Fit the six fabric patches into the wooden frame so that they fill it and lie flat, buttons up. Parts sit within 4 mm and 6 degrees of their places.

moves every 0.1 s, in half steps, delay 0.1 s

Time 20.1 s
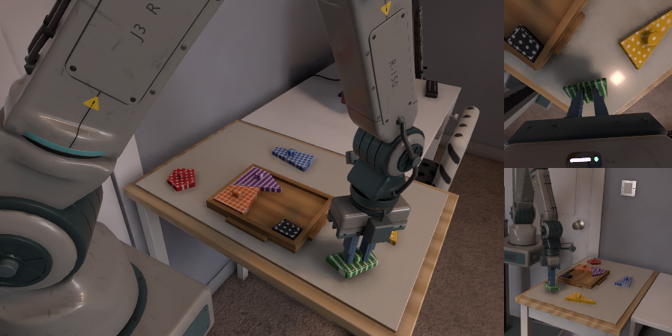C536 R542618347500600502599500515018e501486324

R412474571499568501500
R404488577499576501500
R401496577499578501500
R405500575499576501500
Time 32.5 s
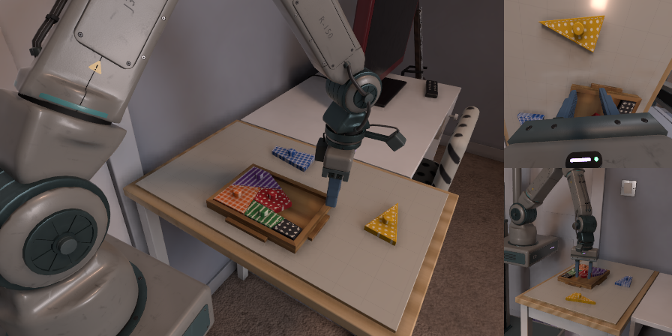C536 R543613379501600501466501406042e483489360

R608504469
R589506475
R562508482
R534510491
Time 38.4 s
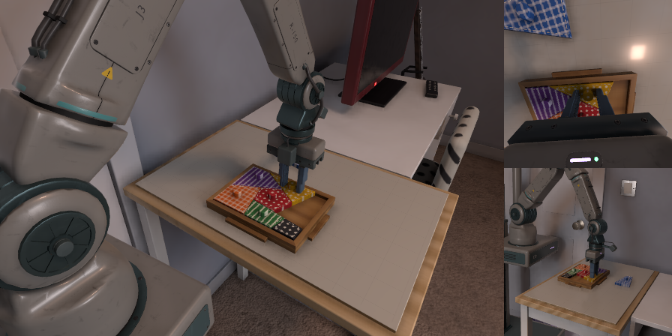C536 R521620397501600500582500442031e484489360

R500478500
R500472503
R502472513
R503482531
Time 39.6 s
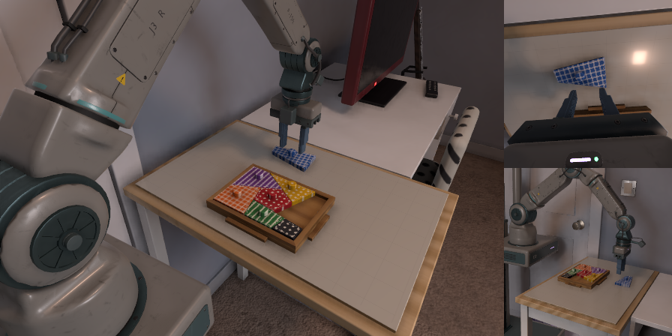C536 R524614430500600500582500443042e482499373

R503510531
R500508514
R500506503
hold
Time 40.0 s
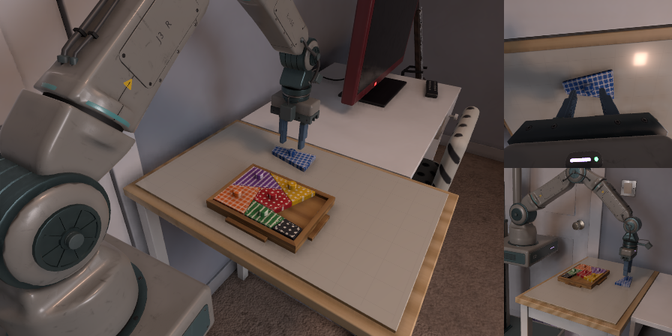C536 R524616436501600500582500443042e483504378

hold
hold
R503514500
R503528500
R503534500
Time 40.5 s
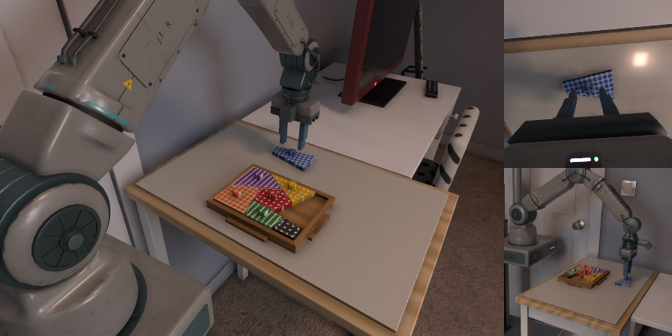C536 R525617436501600501582500443042e483505378

R500526500
R500516500
R500510500500500500471
hold
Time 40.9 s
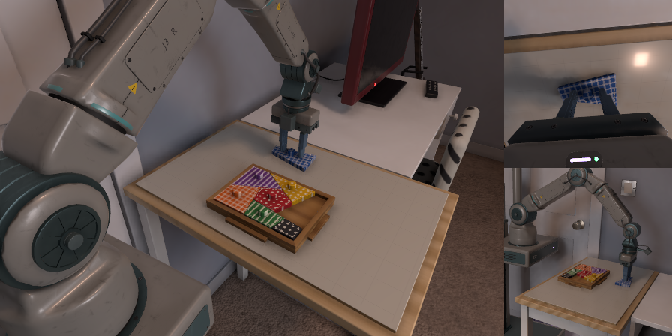C536 R525622436501600501582500443042e484508380

hold
hold
R499498499
R499488496500504500494
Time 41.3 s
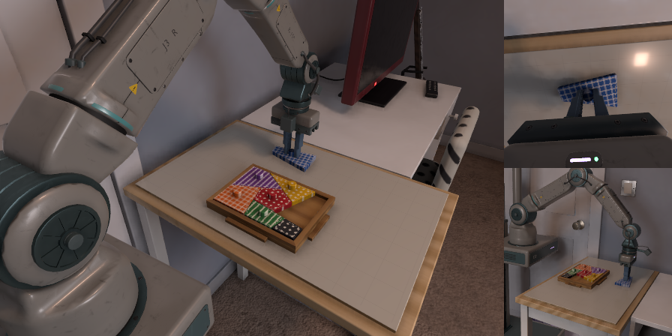C536 R525623436501600500582500443018e484508380

R501476490500510500500
R502462475500522500500
R501452456500538500500
R500450436500556500500
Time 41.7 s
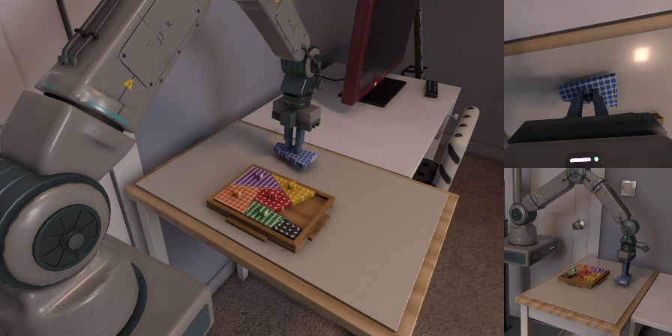C536 R525617432501600501575500434018e483505378

R502458424499570501500
R503476417499578501500
R501490415500580500500
R500498414500580500500
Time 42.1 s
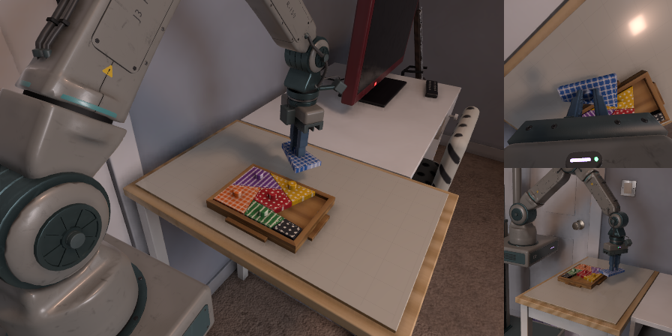C536 R526610416501600501533500406018e478494371

R501498412500580500500
R503498411499580501500
R503498414499580501500
R502500418500578500500
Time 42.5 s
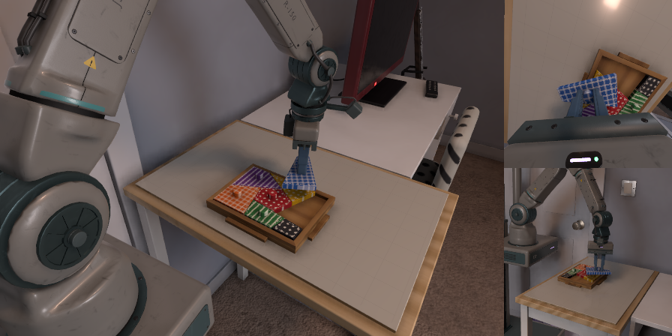C536 R526610398501600501476501403018e475488365

R502502424500572500500
R502506438500558500500
R501510456499542501500
R501516476499524501500
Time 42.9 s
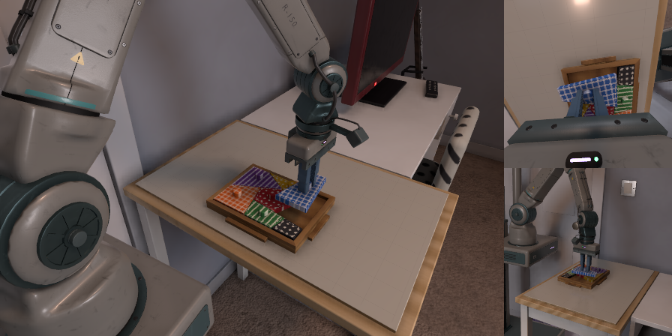C536 R527611384501600501435501424018e473485362

R500518489
R500516497
R500510500
R500504500
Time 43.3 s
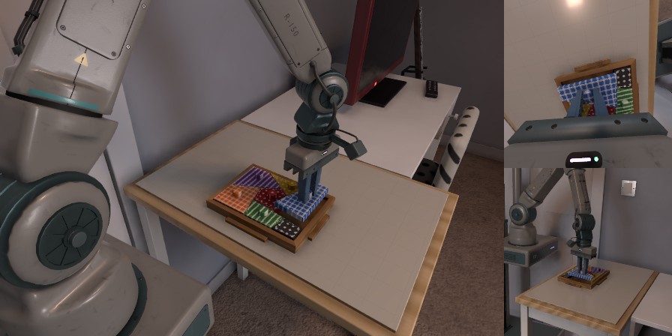C536 R527614381500600501430501429018e475486362

hold
hold
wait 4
R501506499499502499500
R500510497
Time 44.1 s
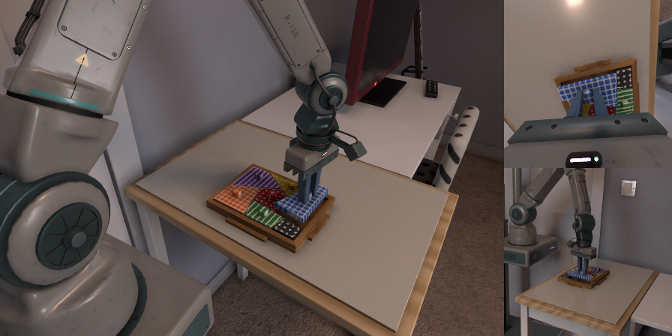C536 R527614381501600500430501429018e475486363

R500514497
R500516500
R500516500
R500516500
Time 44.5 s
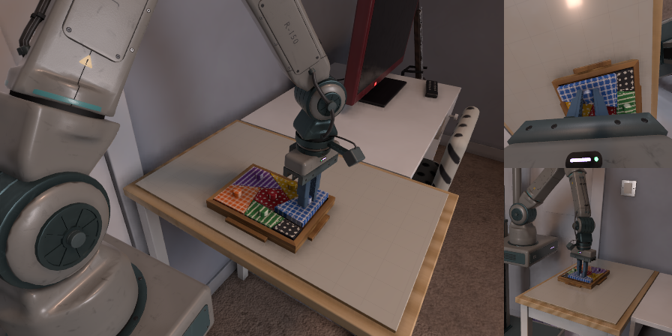C536 R527617381501600500429501429018e476488364

R499512499
R500510500
hold
hold
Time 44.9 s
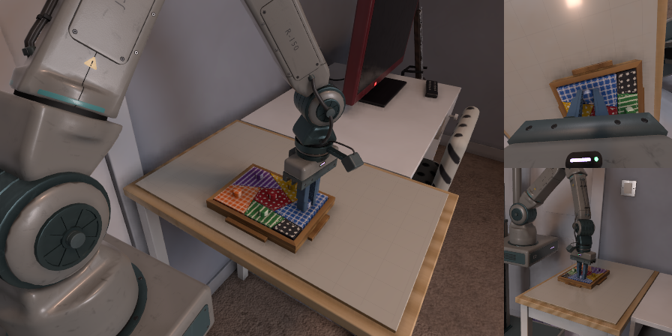C536 R527620381501600500429500430018e477489365

R500500500501500499513
hold
hold
hold
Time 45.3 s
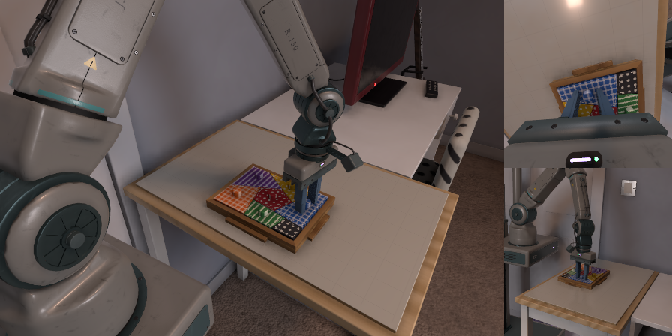C536 R527620381501600500429501430031e477489365

R500498500
R500490500
R500482500
R500466500
R500452497
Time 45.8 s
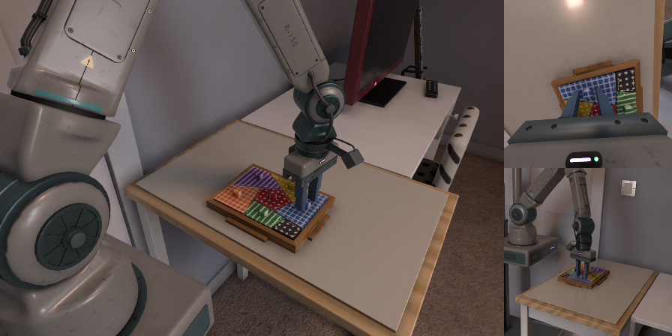C536 R527617381501600500429501429031e476488364

R496440493
R490434490500500500529
R486432486
R484432485
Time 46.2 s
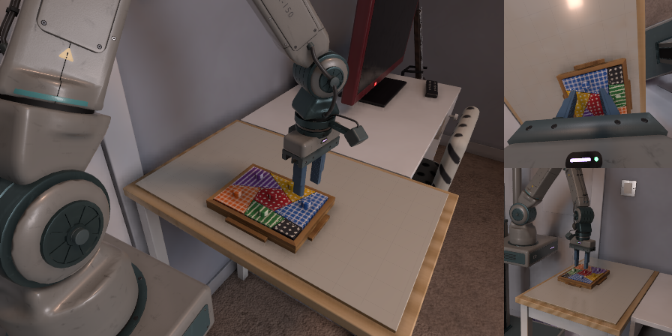C536 R526604380502600501429502430057e470482359

R483438483
R484446485
R489460489
R494472492
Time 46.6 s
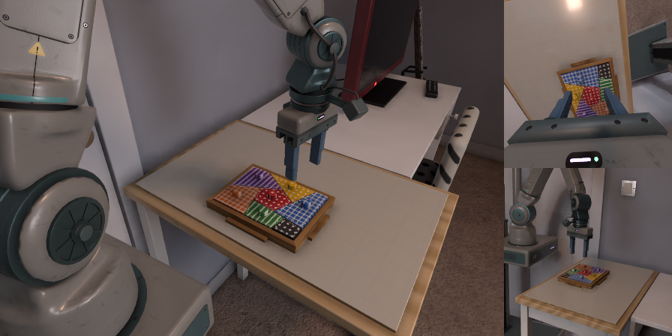C536 R522592376501600501429502430060e463475349

hold
R499496499
hold
hold
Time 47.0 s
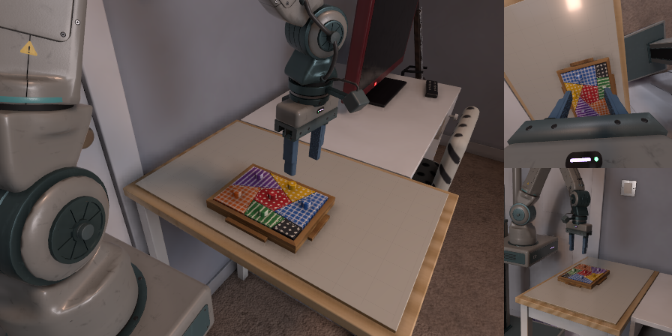C536 R522590376501600501429501429060e461473346

hold
hold
hold
hold
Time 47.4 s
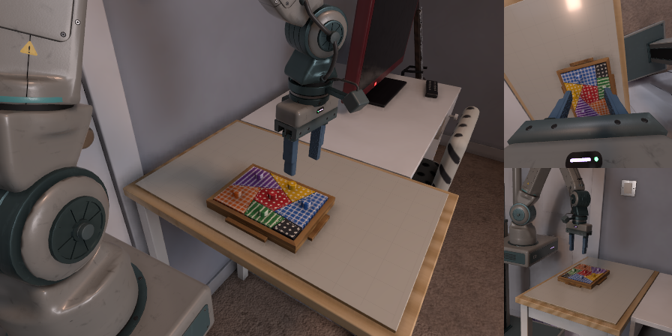C536 R522590376501600501429501430060e461473346

hold
